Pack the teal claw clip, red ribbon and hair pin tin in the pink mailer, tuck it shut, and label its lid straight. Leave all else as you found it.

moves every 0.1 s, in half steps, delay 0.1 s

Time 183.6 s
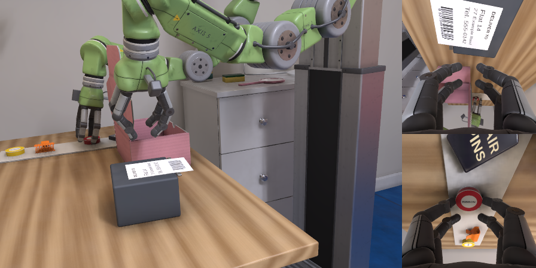C515 R409569514477597489540500409045t518470646i518531646m482522644r482478644e493524551 L467541422487594532407500462026t518521646i518479646m482479646r482521646e535506446

Rt500520495i500472492m500486496r500514496
Rt500518495i500474492m500495499r500505499
Rt500516496i500477494m500502502r500498502
Rt500512497i500481496m500507503r500493503
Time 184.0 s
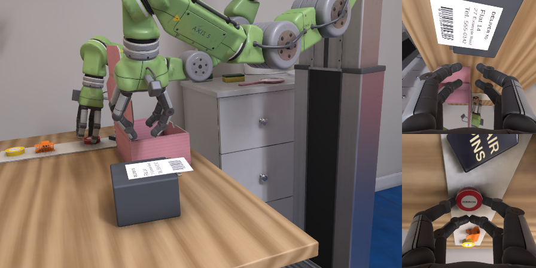C515 R409569514477597489540500409044t518471646i518531646m482507640r482493640e493524551 L467541422487594532407500462026t518521646i518479646m482479646r482521646e535506446

Rt500509498i500485497m500510504r500490504
R500494500t500506499i500489498m500512504r500488504
R500478500i500490498r500491502
R498456501t500507499i500489498m500504501r500495501
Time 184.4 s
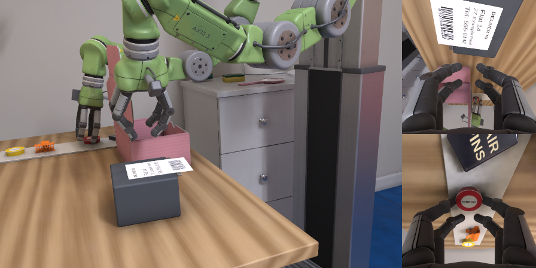C515 R409568514477597489540500409045t518470647i518531647m482519645r482482645e493523551 L467541422487594532407500462026t518521646i518479646m482479646r482521646e535506446

R489432497501500502500t500510498i500486497m500498499r500502499
R484416501499500503500t500513497i500482496m500493498r500507498
R506424532495500504500i500481496m500493498r500507498
R536442566494498506500i500482496m500496499
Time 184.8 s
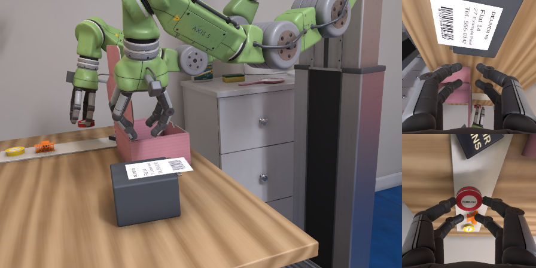C515 R406553514475596488540499409044t518470647i518531647m482517644r482483644e489519550 L467541422487594532407500462026t518521646i518479646m482479646r482521646e535506446

R565456574494496506500t500511497i500484496m500501500r500499500
R587460563494498506500t500509498i500486497m500504501r500496501
R601464535495498504500t500508499i500488498m500506502r500494502
R604468505497496503500t500507499i500489498r500495502
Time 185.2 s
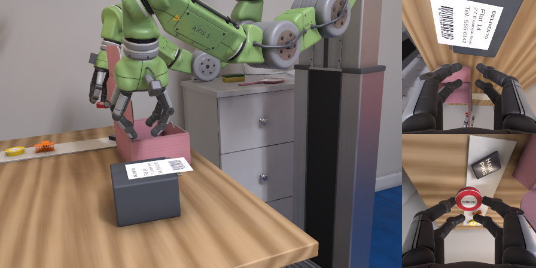C515 R421543528470594483542497409045t518470647i518531647m482517644r482483644e500525558 L467541422487594532407500462026t518521646i518479646m482479646r482521646e535506446

R599478468r500497501
R590490440t500508498
R576502417503498497500
R561510403503496495500
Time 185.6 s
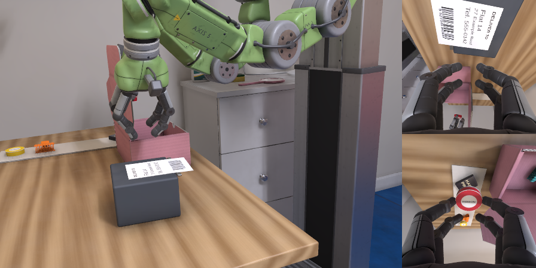C515 R441539519469593482543497410045t518470647i518531647m482520645r482480645e514528559 L468541422487594532407500462026t518521646i518479646m482479646r482521646e535506446

R549514396505496494500i500488497m500499499r500501499
R541516397505498494500t500509498i500487497
R537518400506498492500r500502499
R532514408506498492500i500486497m500499500
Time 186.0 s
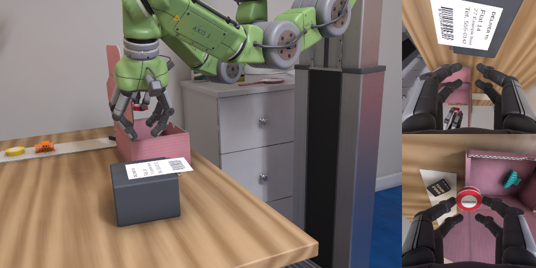C515 R451543497473595485545499411045t518470647i518531647m482519644r482481644e516527550 L467541422487594532407500462026t518521646i518479646m482479646r482521646e535506446

R522510430505498494500t500510498m500499500r500502500
R514506458r500501500
R507502483499500498500
Rt500509498i500487497r500499500
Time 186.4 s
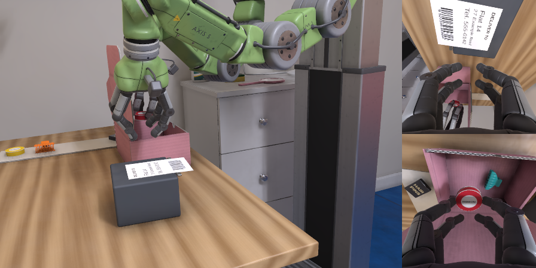C515 R455545483477597488546501411045t518470647i518531647m482518644r482482644e514524541 L467541422487594532407500462026t518521646i518479646m482479646r482521646e535506446

R501498504m500501500
Rt500508498i500488497
Rr500499500
Ri500487497
Rt500510498i500486497m500499500r500501500
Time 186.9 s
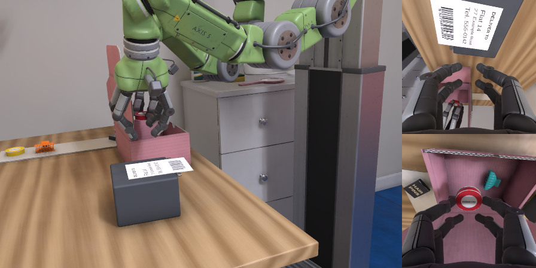C515 R455545483477597488546500411045t518470647i518531647m482519644r482481644e514524540 L467541422487594532407500462026t518521646i518479646m482479646r482521646e535506446

R501498504i500485497m500498500r500502500
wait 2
Rt500509498i500487497m500501500r500499500
Rt500508498i500488497m500502500r500498500
R501512502t500507498i500489498m500503501r500497501
